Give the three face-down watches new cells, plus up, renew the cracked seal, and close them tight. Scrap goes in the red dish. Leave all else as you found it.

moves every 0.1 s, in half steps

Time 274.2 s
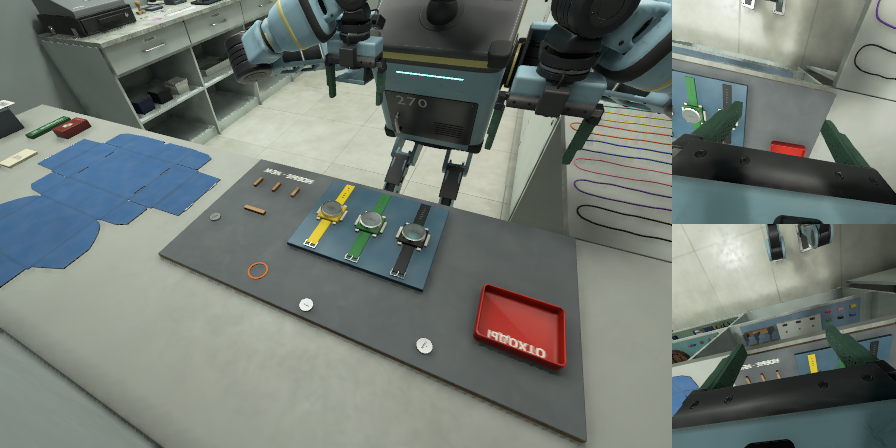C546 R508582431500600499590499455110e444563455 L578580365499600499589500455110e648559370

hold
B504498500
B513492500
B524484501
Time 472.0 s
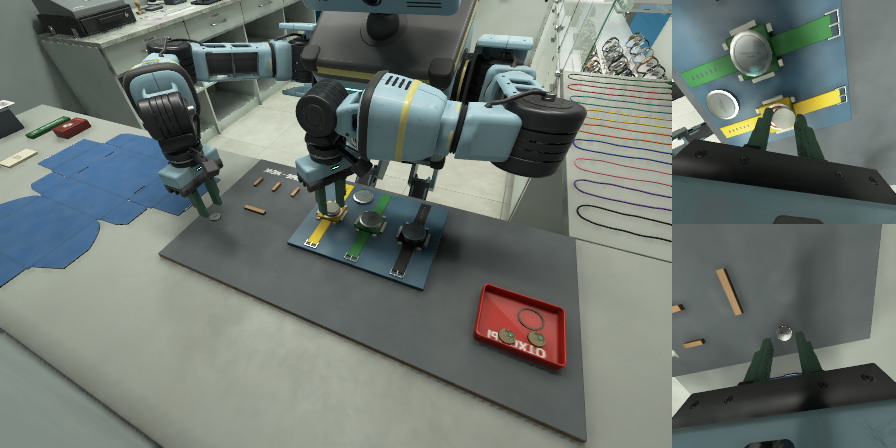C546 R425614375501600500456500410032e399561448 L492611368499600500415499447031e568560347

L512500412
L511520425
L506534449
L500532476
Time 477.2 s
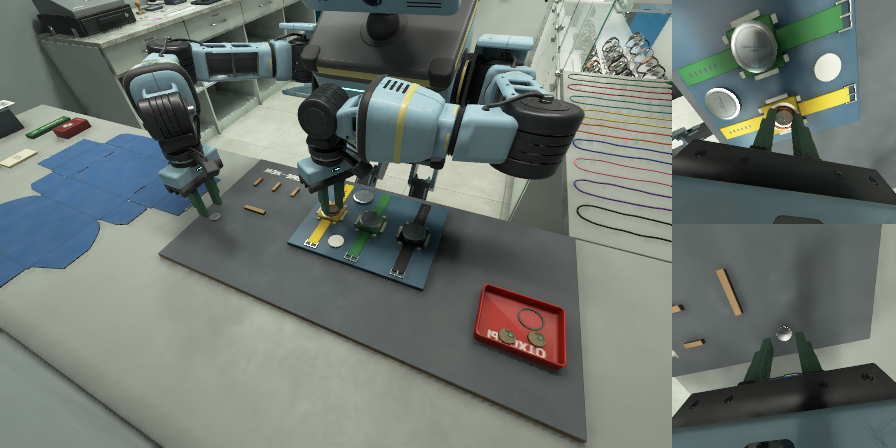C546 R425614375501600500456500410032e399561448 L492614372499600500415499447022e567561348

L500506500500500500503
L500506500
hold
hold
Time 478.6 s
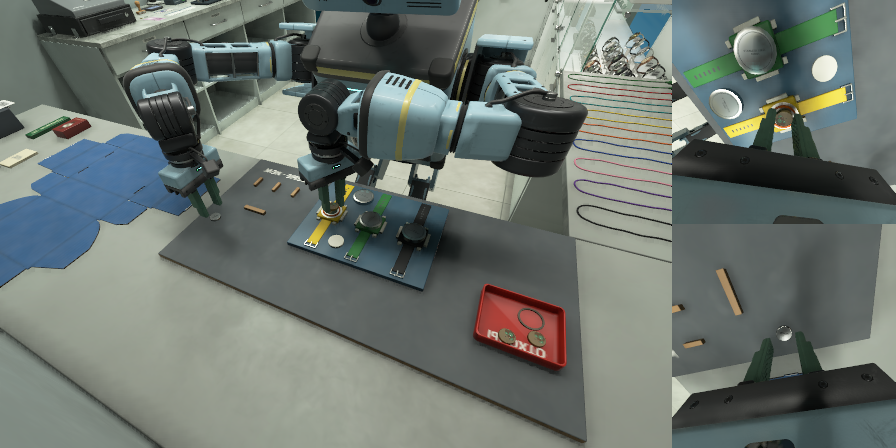C546 R425614375501600500456500410032e399561448 L493611371499600500414499449023e567560348

L530482474500520500500
L547484458500522500500
L561490445500520500500
L571496437499520498500
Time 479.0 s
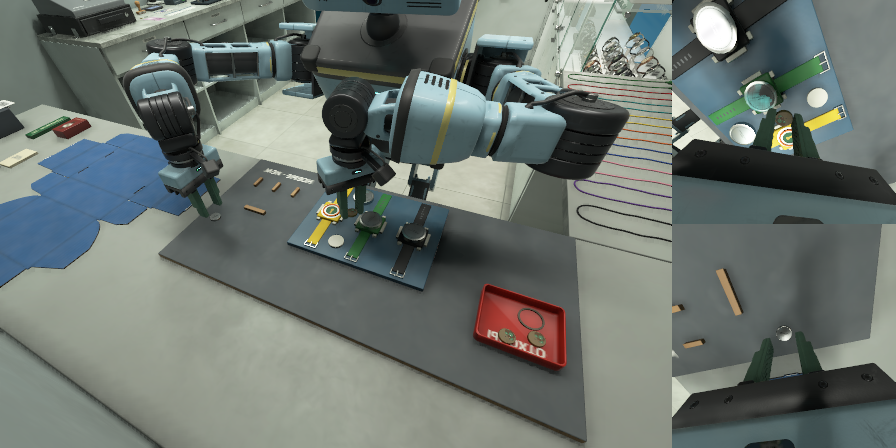C546 R425614375501600500456500410032e399561448 L504608361499600500407499463023e579560346

L575500433499522498500
L575500433500522500500
L574500433500520500500e574506505
L573500432500520500500e571504508
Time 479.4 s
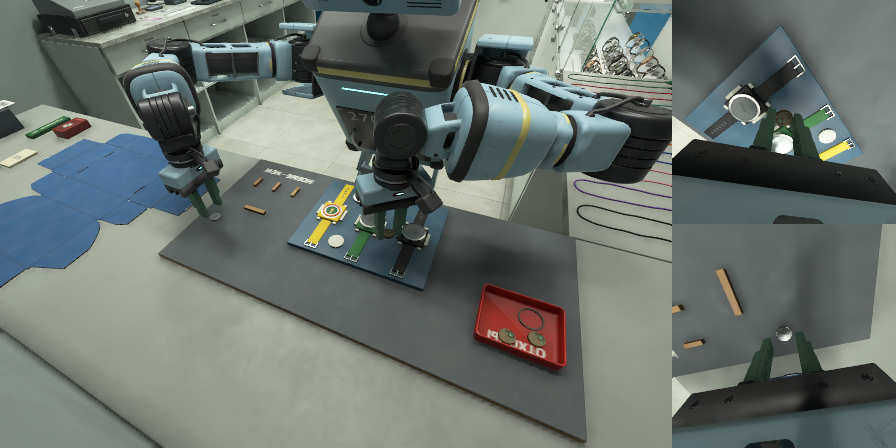C546 R425614375501600500456500410032e399561448 L520608345499600500402499479023e596563345

L573500431500520500500e566506511
L575500433499522498500
L575502433499522498500
L574500433500520500500
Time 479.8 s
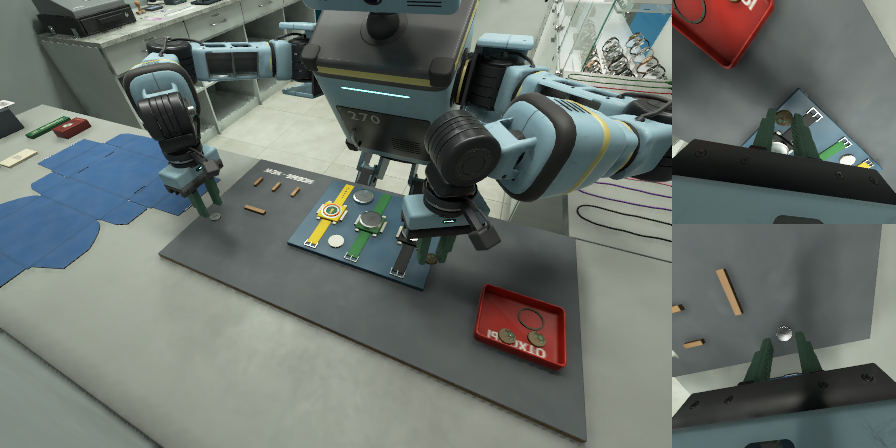C546 R425614375501600500456500410032e399561448 L537609330499600500400499495023e611565348

L574500433500520500500
L573500432500522500500
L572502434500522500500
L568504440497520499500
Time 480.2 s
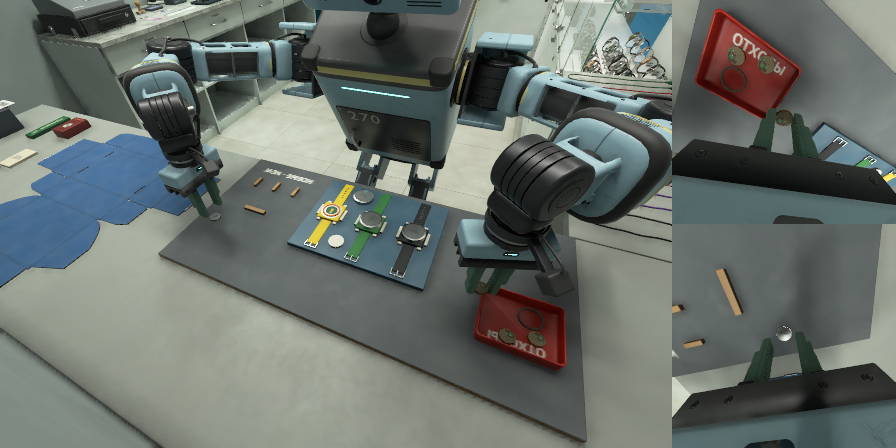C546 R425614375501600500456500410032e399561448 L553609315499600500401499511023e620567351

L555508450497520499500
L536512467500522500500e511500504
R500500500 L518510481500516500500
L508504492
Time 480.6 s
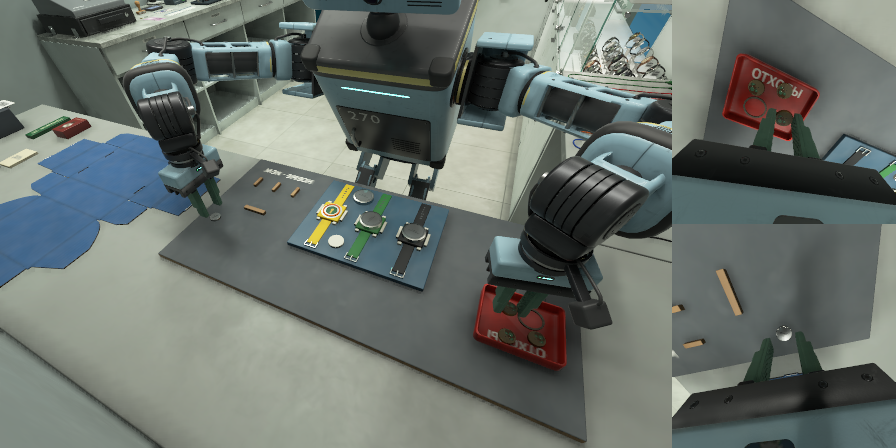C546 R425614375501600500456500410032e399561448 L560611308499600500403500524023e623567352

hold
hold
R502512499 L500500500500502500500
R502524499
